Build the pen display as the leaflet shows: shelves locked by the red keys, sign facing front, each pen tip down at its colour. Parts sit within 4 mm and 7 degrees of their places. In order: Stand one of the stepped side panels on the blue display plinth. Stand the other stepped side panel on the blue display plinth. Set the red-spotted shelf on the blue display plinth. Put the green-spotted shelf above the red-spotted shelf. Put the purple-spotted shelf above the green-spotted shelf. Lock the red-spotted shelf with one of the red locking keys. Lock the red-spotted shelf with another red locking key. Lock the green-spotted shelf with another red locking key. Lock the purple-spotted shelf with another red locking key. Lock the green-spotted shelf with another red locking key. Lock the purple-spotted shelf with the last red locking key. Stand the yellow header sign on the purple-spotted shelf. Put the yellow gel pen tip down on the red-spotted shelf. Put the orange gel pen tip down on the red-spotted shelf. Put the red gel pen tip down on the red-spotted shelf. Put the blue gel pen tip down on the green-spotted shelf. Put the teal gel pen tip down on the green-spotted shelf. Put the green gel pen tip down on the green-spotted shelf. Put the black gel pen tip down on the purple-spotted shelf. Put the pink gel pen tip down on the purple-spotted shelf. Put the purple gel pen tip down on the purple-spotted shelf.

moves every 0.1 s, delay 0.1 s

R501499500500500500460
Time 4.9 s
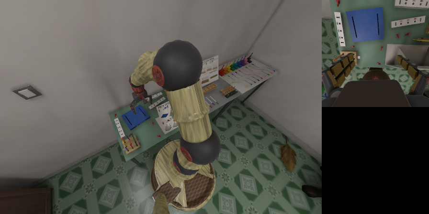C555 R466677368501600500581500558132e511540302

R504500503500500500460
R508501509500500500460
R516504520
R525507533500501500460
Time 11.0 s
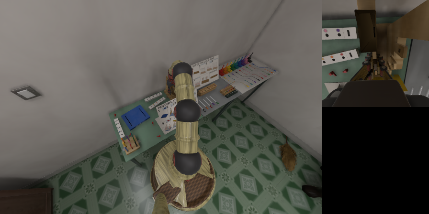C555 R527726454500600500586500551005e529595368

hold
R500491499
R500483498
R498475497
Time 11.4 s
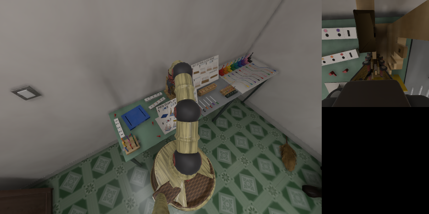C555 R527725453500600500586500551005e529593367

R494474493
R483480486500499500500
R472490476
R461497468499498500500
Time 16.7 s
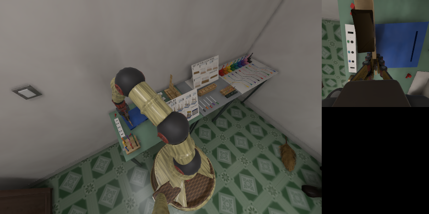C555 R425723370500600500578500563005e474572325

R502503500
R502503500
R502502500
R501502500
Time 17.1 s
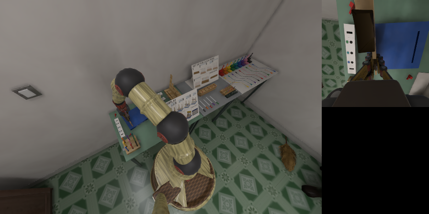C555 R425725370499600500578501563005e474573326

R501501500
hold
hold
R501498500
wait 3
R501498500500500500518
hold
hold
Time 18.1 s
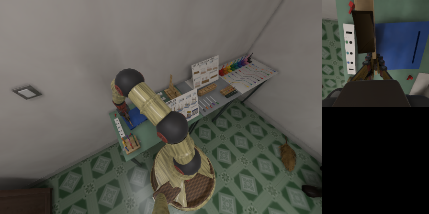C555 R425725370500600500578500563005e473573326

hold
R502499499
hold
hold
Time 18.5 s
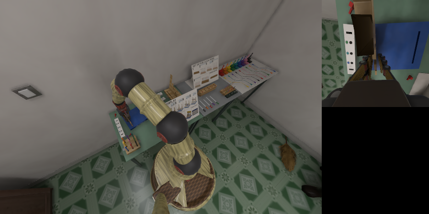C555 R425726370500600500578500563024e473574326

hold
R501498500
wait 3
R502491500
R502482500
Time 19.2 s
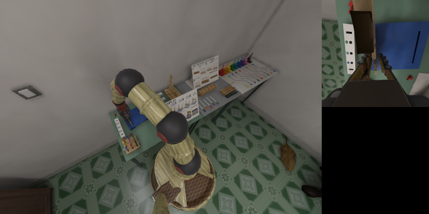C555 R425725370500600500578500563024e474573325

R501466500
R501454499
R501448499
R503451501
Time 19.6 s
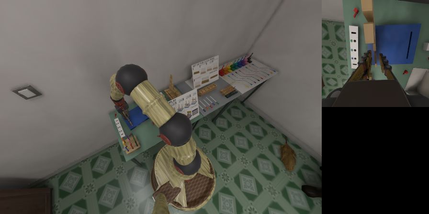C555 R425709370499600500578500563024e479564320

R510462507
R519475514499501499503
R531488524
R541496532500502500500
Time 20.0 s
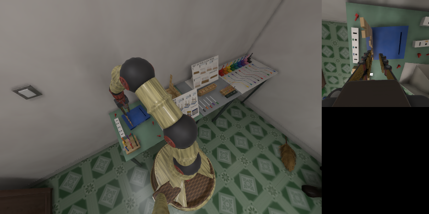C555 R431698375500600500578500562024e486558320

R547500536
R549500537500502500503
R549499537
R548499537501502499500
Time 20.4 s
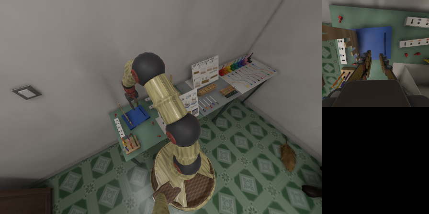C555 R449699390499600499580501561027e494558326

R548500537
R548500537501502499500
R549500537
R548499537501502500500
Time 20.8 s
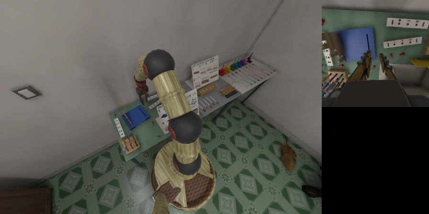C555 R468699405499600499581501559027e502560334

R548500537
R548500536501502499500
R548500537
R547500536501502499500
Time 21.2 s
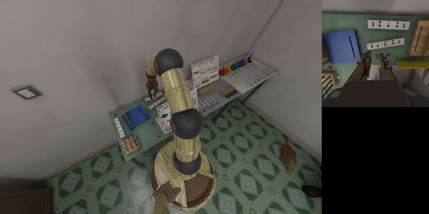C555 R486700420499600500582501557027e511564342

R547500536
R547499536501502499500
R547499536
R547499536501502499500
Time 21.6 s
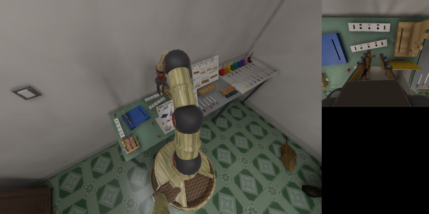C555 R505700435500600500584501555027e519570350

R547500535500502500500
R546499536501502500500
R545499535
R543499533501501499500
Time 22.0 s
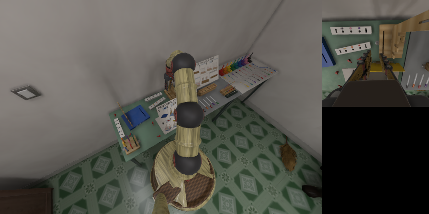C555 R523701449499600499585501553027e528578358

R538500528501502499500
R531499523
R521499515
R512497508
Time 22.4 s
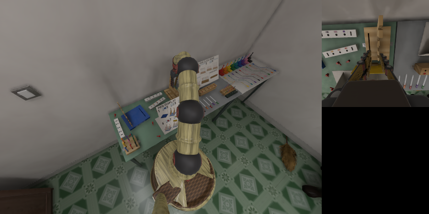C555 R536701459499600500586501552027e534586364

R505498502
hold
hold
hold
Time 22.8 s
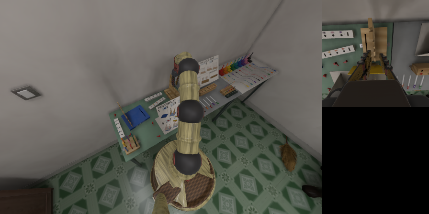C555 R538701461500600500586500551027e535587365

hold
R499498498
R498498497
hold
hold
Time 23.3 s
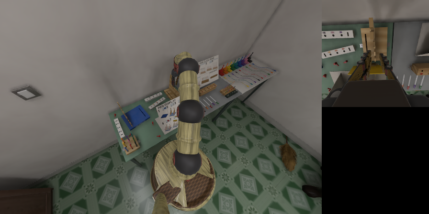C555 R537701460500600500586500551027e535586365

hold
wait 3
R500504498
R499511498
R499522497
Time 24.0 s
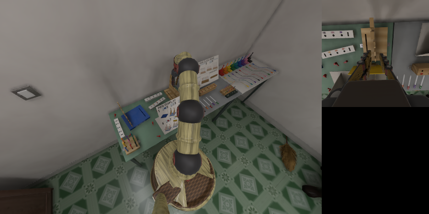C555 R537703460500600500586500551027e535588365

R499529497
R500533497
R500532499
R500530498
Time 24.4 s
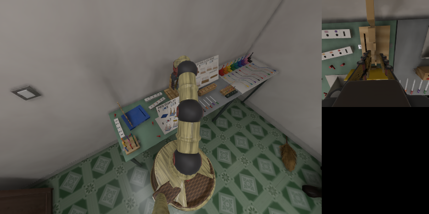C555 R537715460500600500586500551027e535595368

R499527498
R499519498
R500511499
R500504498
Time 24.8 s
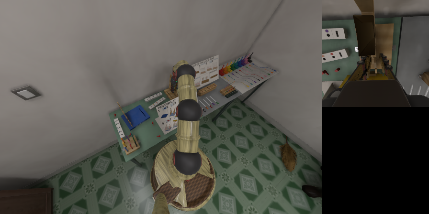C555 R537725460500600500586500551027e535600370

hold
hold
R500497499500500500473
hold
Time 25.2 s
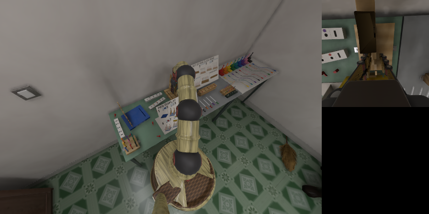C555 R537726460500600500586500551027e535600370

hold
hold
hold
hold
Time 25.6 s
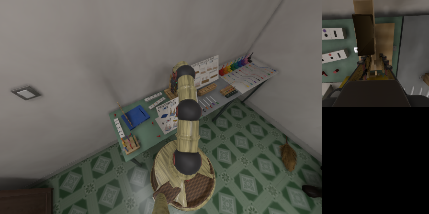C555 R537726460500600500586500551021e535600370

hold
hold
hold
hold
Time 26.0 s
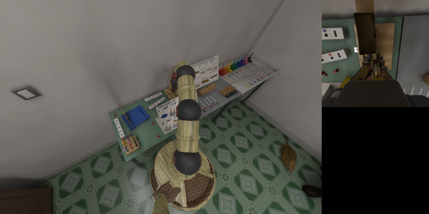C555 R537726460500600500586500552006e535600370

hold
hold
hold
hold
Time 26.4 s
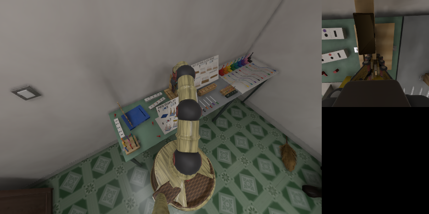C555 R537726460500600500586500552005e535600370

R500490498
R499481498
R496470496
R491467491
R479473483500499500500
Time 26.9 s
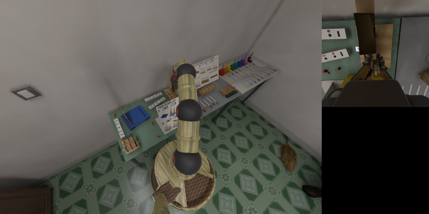C555 R536719459500600500586500551005e534593367

R467485474500498500500
R457496465
R453498462499498500500
R451499461499497500500
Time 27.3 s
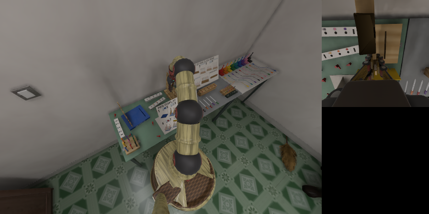C555 R523714448500600501585499553005e526583360

R451499461
R451499460499498501500
R451499460500497501500
R451499460500497501500
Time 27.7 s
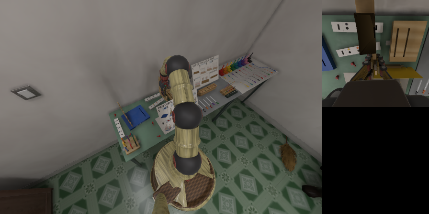C555 R503714433500600500583500556005e516576353

R450499461499498501500
R450499461499498501500
R451499461499498501500
R451499460500497500500
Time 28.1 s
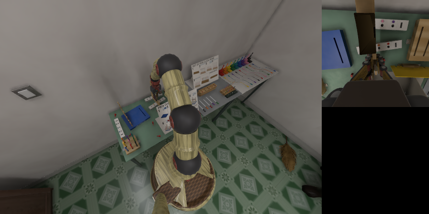C555 R484715418500600500581500559005e506571345

R451499460
R452499462500498501500
R456500464499498501500
R464500470499498501500
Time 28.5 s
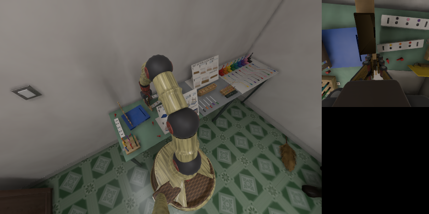C555 R465715403500600501579499561005e497568338

R472502477499498501500
R484505487
R493508494
hold
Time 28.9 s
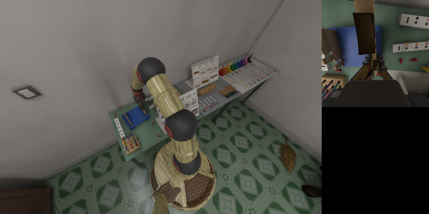C555 R455717395500600500578500563005e492569336

R501501500
hold
hold
hold
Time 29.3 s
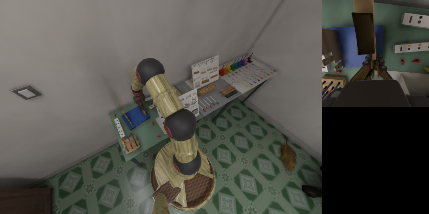C555 R455718395500600500578500563005e492570336

hold
hold
R502499501
hold
hold
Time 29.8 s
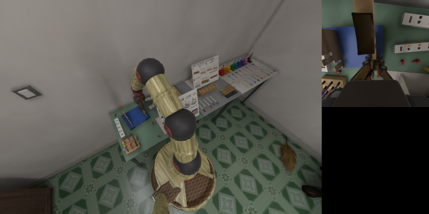C555 R455719395500600500578500563005e492570336

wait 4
R501499499
R501500499
R501501498
R501503498
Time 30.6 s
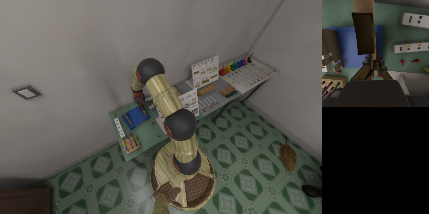C555 R455719395500600500578500563005e492570337

R501504498
R501505499
R500504499
R501504499
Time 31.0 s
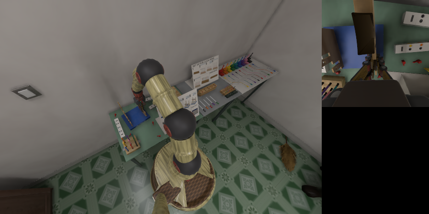C555 R455721394500600500578500563005e491571337

R501504499
R501504500
R501504500
R501505499
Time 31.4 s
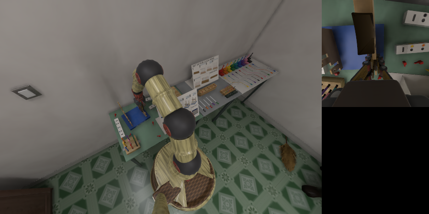C555 R455724394500600500578500563005e491573338

R501504499
R501503499
hold
hold
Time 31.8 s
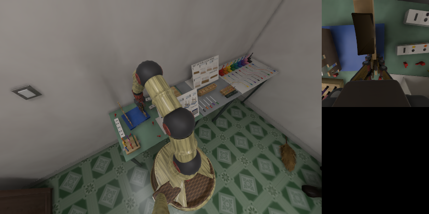C555 R455726394500600500578500563005e490574339

hold
R501500500500500500518
hold
hold
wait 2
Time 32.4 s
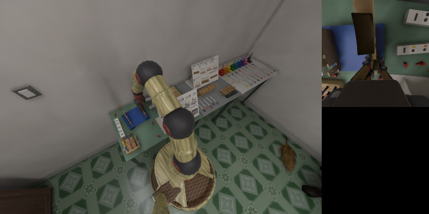C555 R455726395500600500578500563009e490574339

hold
hold
hold
hold
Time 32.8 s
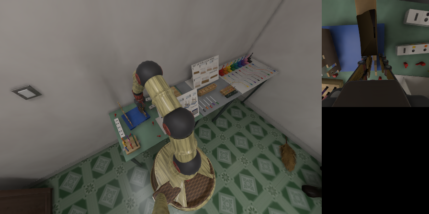C555 R455726394500600500578500563024e490574339

hold
R501491499
R501481499
R501465500
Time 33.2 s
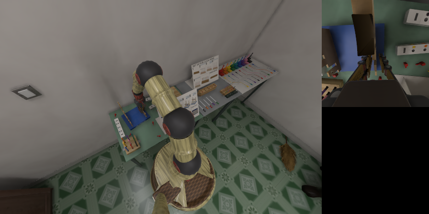C555 R455724394500600500578500563024e491572337

R501453499
R502445501
R505446502
R510457508500502500500
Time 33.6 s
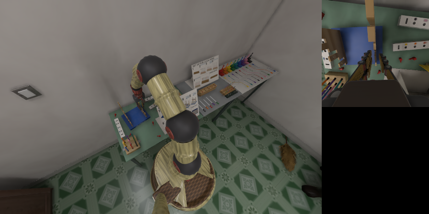C555 R455706395499600501578500563024e496561330

R514471512499505500532
R517487515499516499500
R519499516499527500500
R524513519500535500500
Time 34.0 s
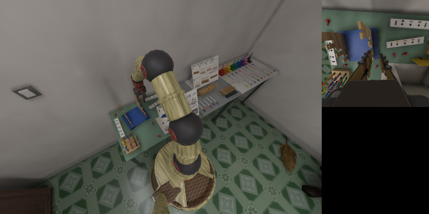C555 R460697400500600500586500551024e500559331

R529523523500539500500
R533531527500541500500
R535534530500542500500
R536536530500541500500
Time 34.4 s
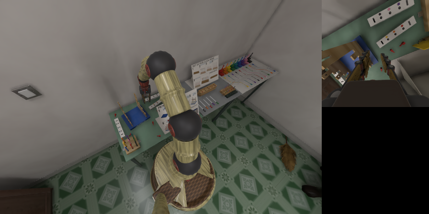C555 R471707409500600500600500499044e503567341

R535536530501540500500
R532533527501537500500
R529528523501533500500
R523522519501527500500
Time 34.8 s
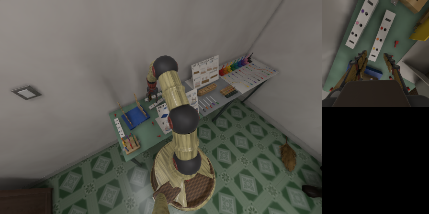C555 R484721421499600499585500448056e508578351

R518517515501521499500
R511511510501514499500
R507506505501508500500
R503501502501504500500
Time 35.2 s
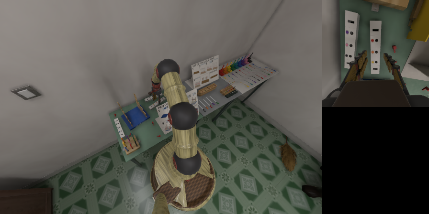C555 R491728426500600499568500427056e510583356

hold
hold
hold
hold
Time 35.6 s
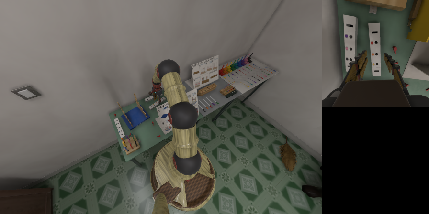C555 R491729427500600500567500425056e510583356

hold
R499498498
R499498497
hold
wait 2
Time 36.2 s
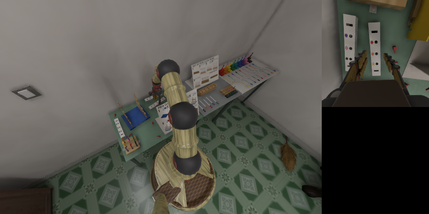C555 R491729427500600500567500426056e510583356

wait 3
R500504499
R500510498
R500519498
R500522499
R500519498
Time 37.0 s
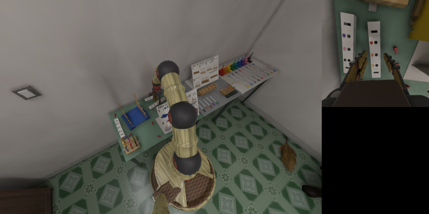C555 R491734427500600500567500426056e509588359

R500511499
hold
R500500498
hold
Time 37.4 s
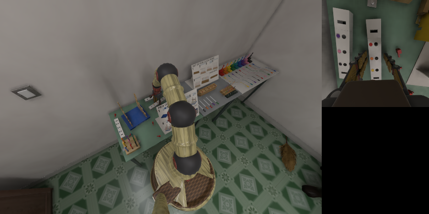C555 R491739426500600500567500426056e509590359

R499498499500500500469
hold
R500498499
hold
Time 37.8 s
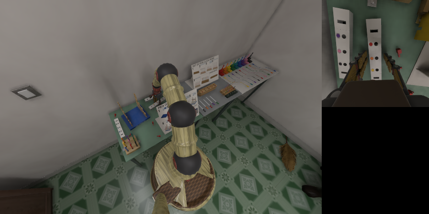C555 R491739426500600500567500426056e509590360

hold
hold
hold
hold
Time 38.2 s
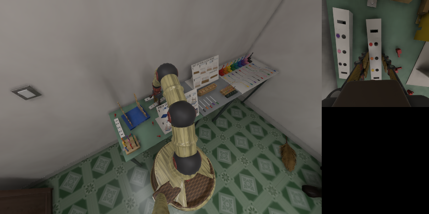C555 R491739426500600500567500426038e509590360

hold
hold
hold
hold
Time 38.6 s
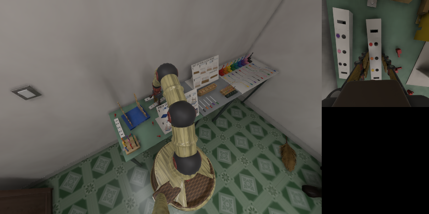C555 R491739426500600500567500426037e509590359

R500491499
R499481498
R497465495
R495453490500499500500
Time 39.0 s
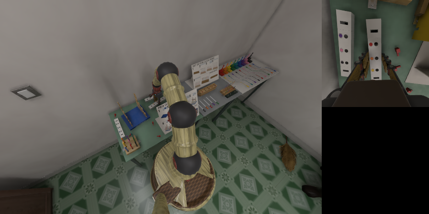C555 R491733425500600500567500426037e509585356

R492450484500498500500
R489456479500495500500
R488468476499484500500
R487475477499472500500
